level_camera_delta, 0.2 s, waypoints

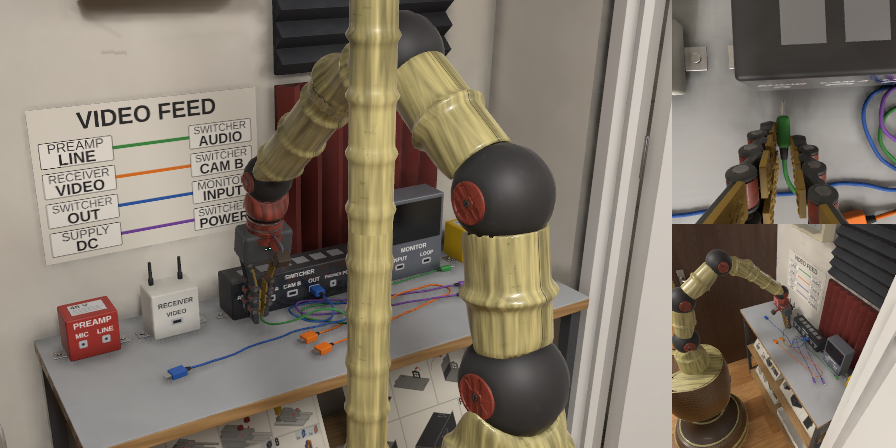R -140 671 1325, -11 97 20, 87 -1 50, 11. Camera 1498, 0 36 93, 100 0 0

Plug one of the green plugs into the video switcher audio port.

R495498509501498501489
